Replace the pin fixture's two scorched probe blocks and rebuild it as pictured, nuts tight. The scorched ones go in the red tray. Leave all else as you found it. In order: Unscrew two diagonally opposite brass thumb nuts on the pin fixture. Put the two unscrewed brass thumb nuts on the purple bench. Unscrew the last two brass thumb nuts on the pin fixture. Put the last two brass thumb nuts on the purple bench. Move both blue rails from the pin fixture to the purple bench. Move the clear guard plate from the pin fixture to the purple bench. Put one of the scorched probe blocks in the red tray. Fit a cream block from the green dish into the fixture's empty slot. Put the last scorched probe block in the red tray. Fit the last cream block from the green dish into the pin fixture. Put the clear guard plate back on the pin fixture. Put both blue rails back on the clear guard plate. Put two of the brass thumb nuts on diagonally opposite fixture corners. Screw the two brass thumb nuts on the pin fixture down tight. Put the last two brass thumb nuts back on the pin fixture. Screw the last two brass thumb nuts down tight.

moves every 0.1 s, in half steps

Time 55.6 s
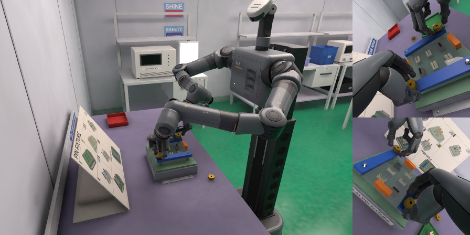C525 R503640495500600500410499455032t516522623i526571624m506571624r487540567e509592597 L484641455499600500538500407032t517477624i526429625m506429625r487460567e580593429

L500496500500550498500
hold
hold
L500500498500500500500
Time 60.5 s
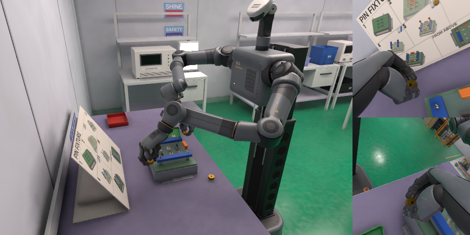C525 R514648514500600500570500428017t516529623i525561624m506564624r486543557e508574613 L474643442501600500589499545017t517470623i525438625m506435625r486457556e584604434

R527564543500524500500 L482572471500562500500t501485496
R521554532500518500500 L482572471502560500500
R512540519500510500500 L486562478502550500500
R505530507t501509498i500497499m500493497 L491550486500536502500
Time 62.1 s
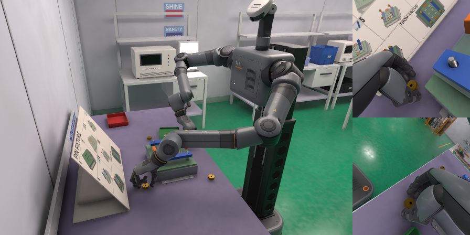C525 R518663521500600500559500419034t517521623i526572625m506572625r487540566e512579620 L470665435500600500600500495035t517479624i526428625m506428625r487460563e582604435

R498480498 Lr500500503
R495462495500502500500 L500496500
R484444482500508500500e493470494 L502480500500504500500r500500501
R470432469500512500500 L505460503500510500500t500499500
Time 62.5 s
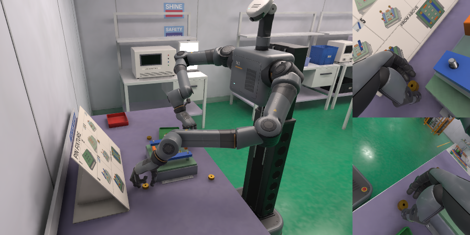C525 R517655520500600500557500418034t517521623i526572625m506572625r487540567e511575620 L470663435500600500600500494035t517479624i526428625m506428625r487460566e582603434

R463424463500516500500 L512440509500526500500
R460422460500516500500 L521426515500544500500
R455424455500518500500 L526416520500556500500
R450434448500520500500 L531414526500562498500
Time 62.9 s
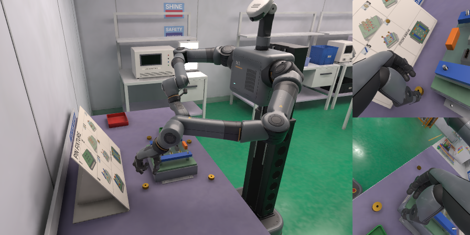C525 R508638511500600500546500411034t517521623i526572625m506572625r487540567e509569616 L474647438499600499593501464034t517478624i526428625m506428625r487460567e584596429

R444460442500520500500e483488449 L541428534500564498500
R435484436500518500500e483498441 L552442543500566498500
R438506439500516502500e485506439 L564468552501566496500
R449520447500514502500 L571494557503562497500
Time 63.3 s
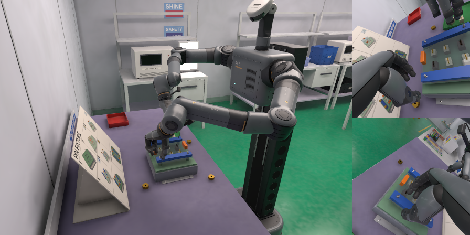C525 R494633497500600500534500406034t517521623i526572625m506572625r487540567e505569604 L485635447499600499566500425034t517478624i526428625m506428625r487460567e587591425

R461520462500510502500 L567508556502556498500
R475514476500506502500 L558514550500550498500e511500498
R488508489 L545516537500538498500
R497504497498502502500 L529514525500524498500
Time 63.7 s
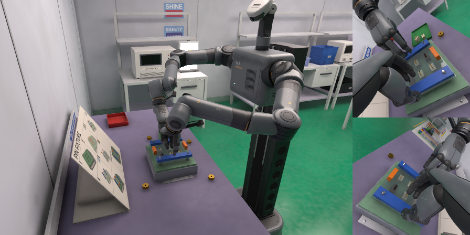C525 R488636491500600500528500404034t517521623i526572625m506572625r487540567e504570597 L497637458499600500534500406034t517478624i526428625m506428625r487460567e590592424

L515510514500512498500
L503502503500504498500
L500500500
hold
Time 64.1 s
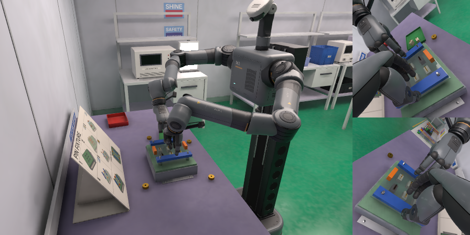C525 R488636491500600500528500404034t517521623i526572625m506572625r487540567e504571597 L499638460500600500529500404034t517478624i526428625m506428625r487460567e590592424

R500502500 L500502500
R502516502 L500514500
R503530503 L500528500
R502532502 L500530500
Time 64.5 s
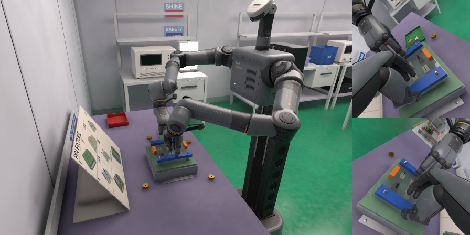C525 R489640491500600500528500404034t517521623i526572625m506572625r487540567e504572597 L499642460500600500529500404034t517478624i526428625m506428625r487460567e590593425

R500528502 L500526500
R500518502502498500500 L500516500
Rt500502501i500496500m500497500 L500506500500498500500t500497500i500503500m500504500
Rt500504501i499494500m500495500 Lt500495500i500505500m500506500
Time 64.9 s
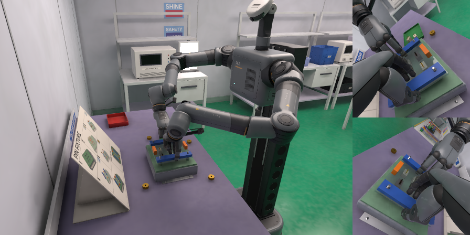C525 R488644492500600501529501404033t517522623i526571625m506572625r487540567e505574596 L499645459500600500530500405033t517478624i526428625m506428625r487460567e590595426

Rt500505500i499494500m500495500 L502500500500502500500t500495500i500505500
Rt500506500i499494500m500495500 Lt500495500i499505500m500506500
R500500500t500506500i500499500m500495500 L500498500t500496500i499505500m500506500
Rt499500500m500497500 Lt500501500i499506500m500501500
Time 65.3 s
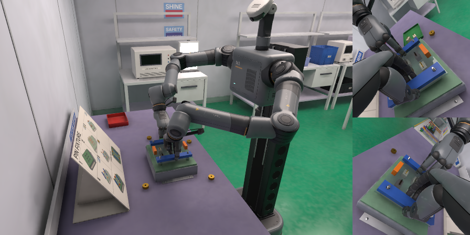C525 R489644492500600500529501404023t517526624i525566625m506566625r487540567e505574596 L499645459500600500529500404023t517474624i525434625m506434626r487460567e590595426

Rt500507498i500494498m500497498r500500499 Lt501493498i500503499m500504498r500500499
Rt501514496i499490497m500494497r500500497 Lt501485496i500506498m500507497r500500497
Rt502520494i499487497m500491496 Lt502479494i499508497m500510496
Rr500500497 Li499509497r500500497
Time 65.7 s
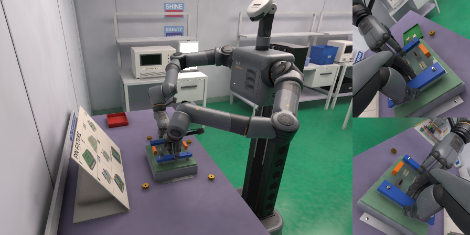C525 R489644492500600501529501404021t517528624i525565625m506565624r487540564e505574596 L499645459500600500529500404021t517472623i525435625m506435625r487460564e590595426

R500500502t502519494i499488497m500490497r500500497 L498500498t502480494i499510497m500511496r500500497
Rr500500497 Lr500500497
Rr500500497 Lr500500497
hold
Rr500501497 Lr500499497
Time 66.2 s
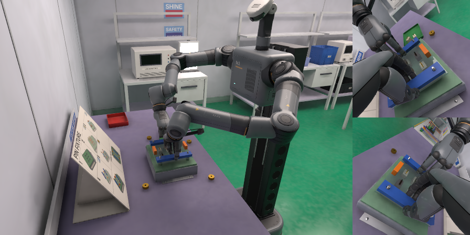C525 R489644492500600500529500404020t517528623i525565625m506565625r487540560e505574596 L499645459500600500529500404021t517472623i525435625m506435625r487460560e590595426

R500496500 L500496500
R500490500 L500488498
R500480502r500501498 L500478498r500499499
R500472502 L500470498
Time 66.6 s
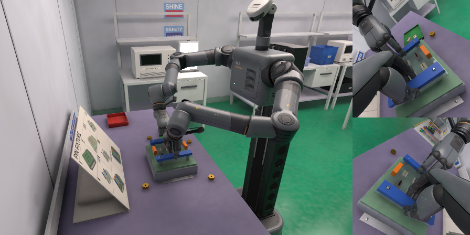C525 R488642492500600500529501404020t517528623i525565625m506565625r487541558e505574597 L499643459500600500529500404021t517472623i525435625m506435625r487459558e590594425

R498460502500502500500 L501458494
R493444505 L503442486
R472448516 L510454465
R443472532 L521492435
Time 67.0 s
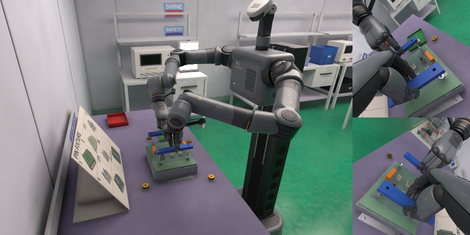C525 R486632494499600500528501404020t517528623i525565625m506565625r487542556e504570599 L500633455500600500529500404021t516472623i525435625m506435625r487458557e591590423

R423502542e501502506 L524532421
R420530543e499514496 L520564429
R428552537e502526492 L517584444498500500500
R439570535502500500500 L515590454
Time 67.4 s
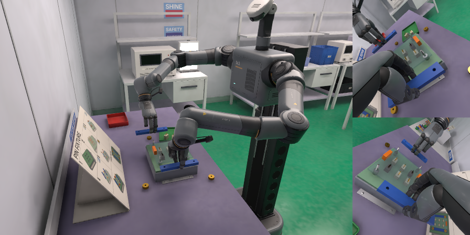C525 R469637503500600500528500404020t517528623i525565625m506565625r487542556e505573599 L505646440500600500529500404021t516472623i525435625m506435625r487458557e595593423

R448576531 L512580464
R453576526 L510566474e498514508
R460568522 L506550483
R469556518 L502538490
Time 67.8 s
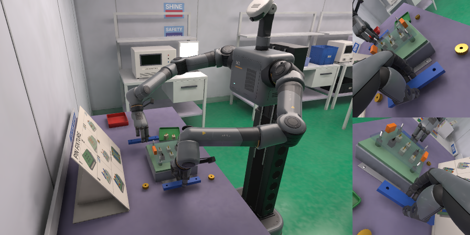C525 R458654509500600501528501404020t517528623i525565625m506565625r487542556e506582593 L507661434500600500529500404021t516472623i525435625m506435625r487458557e595597424

R481546512 L501528496t501490498i500505499m500506498
R490534506 L500512500t500499500i500501500m500501500
R497524503t502510497i500494498m500495498 L502502500t500501500i500499500m500499500
R500512502t500499500i500499500m500499500 L502500500t500501500i500498500m500498500
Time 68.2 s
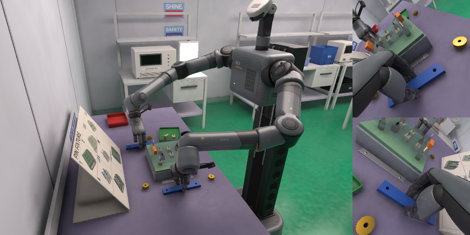C525 R455663511500600502528502404021t517527623i525565625m506565625r487542556e507586589 L507665433500600499529499404023t516474624i525434625m506434626r487458557e594598425

Ri500501500m500501500 Lt500501500i500497500m500498500
R500500500t500499500i500502500m500502500 Lt500502500i500497500m500497500
Rt500499500i500503500m500503500 Lt500506500i500495500m500494500r500501503
Rt500498500i500503500m500503500 Lt500505500m500495499r500501505
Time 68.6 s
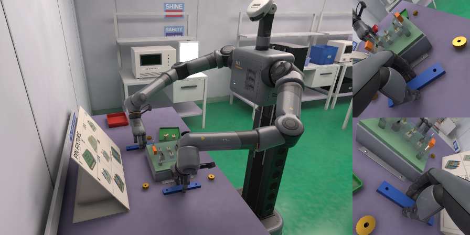C525 R455663511500600502528502404025t517525624i525567625m506567625r487542556e507587589 L507665433500600499529499404030t516476624i526430625m506430626r487458558e594598425

Rt500495500i501507500m500506500r500499504 Lt501503500m500497499r500502506
Rt500496500r500499505 Lr500501506
Ri500504500r500499505
Rr500499506 Lr500500503
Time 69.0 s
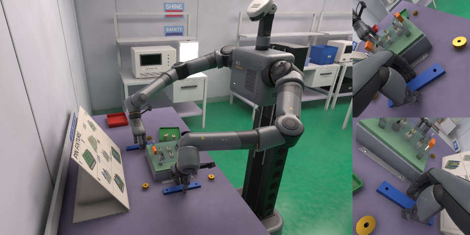C525 R455663511500600502528502404035t516521624i526573625m506573625r487541561e507587589 L507665433500600499529499404035t517479624i526427625m506427625r487460565e594598425

Rr500499505
Rr500500504
R502490500t500506500i499493500m500494500 L502490500t500494500i499505500m500505500
R503476503500502500500 L502472502500496500500
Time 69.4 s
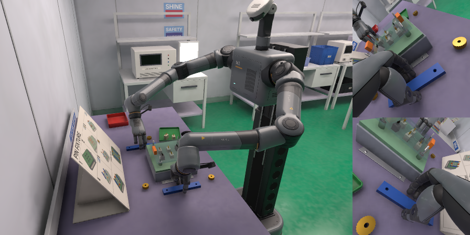C525 R456663511500600502528502404034t516522624i526572625m506572625r487540566e507586590 L507664433500600499529499404034t517478624i526428625m506428625r487460567e595598425

R512466509500512500500i499493499m500494499e496474546 L502456509502486502500m500505500
R526466520500530500500t500501500m500498499e495460577 L502448519502470502500t500495499i500504499m500502499
R536470529500542500500t501505499i500495499m500497499r500500499e503456593 L502442527503458503500t500499500i500501500m500501500
R543470535500546502500t500501500i500499500m500499500r500500501 L505438532503452503500
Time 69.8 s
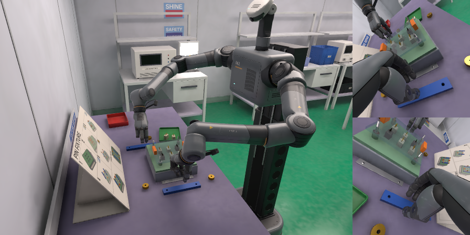C525 R460655514499600502508502400022t517527624i525565624m506566624r487540566e506579604 L507653436499600500548501412022t517472623i525434624m506433624r487460567e603595421

R545468535500548500500t501504499i500498500m500498500r500499500 L505440534503450503500t500502500i500499500
R546468533498550500500t501510498i500496499m500495499r500500498 L504446536505448503500e549468484
R546470531498550500500t500500501i500502500m500500501r500501500 L503452540505448503500e546464486
R547468529498548500500t499497501m500501501r500500501 L504460544503450503500e539478492
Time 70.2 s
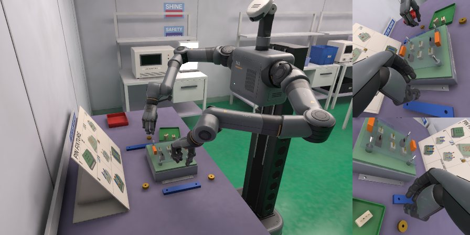C525 R470648522499600502471501404011t518534622i525561624m506562624r487540565e511569621 L508641444497600501578504438024t517474623i525433625m506433625r487460567e614588418

R544468531498548500500 L504470552503450505500e533492497
R542468532498550500500m500501500 L504480563503450505500
R538470529500548500500t500499500 L507490569503450505500
R535474525500542500500 L505496569503450505500
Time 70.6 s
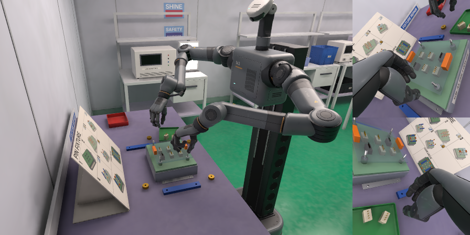C525 R480641529500600500439500421020t516528624i525565624m506565625r487540567e517569632 L509636458493600501595507471025t517474623i525433625m506433625r487460567e619590418

R529478519500532500500 L502500570501448506500
R517484514500524500500 L504504571501448506500
R510490510500514500500 L503504568501452504500
L502506562501458504500
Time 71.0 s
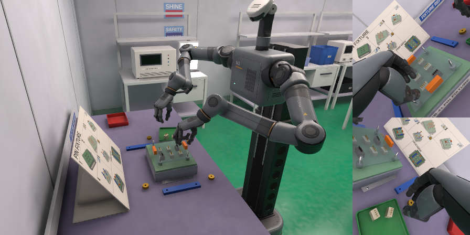C525 R484637532499600500425499434020t517528624i525565624m506565625r487540567e520568636 L510636473490599499599510509025t517474623i525433625m506433625r487460567e613606426

L503506550499464504500
L502506535500474502500
L501504521500486500500
L502502509500494500500
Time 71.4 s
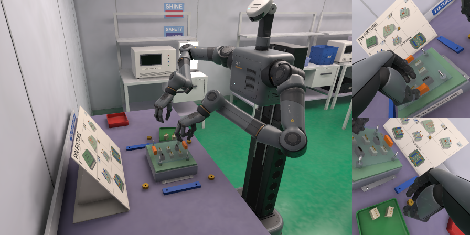C525 R484637532500600500425500434020t517528624i525565624m506565625r487540567e520568636 L510637481488599497595512529025t517474623i525433625m506433625r487460567e607615433

hold
hold
hold
L500516498
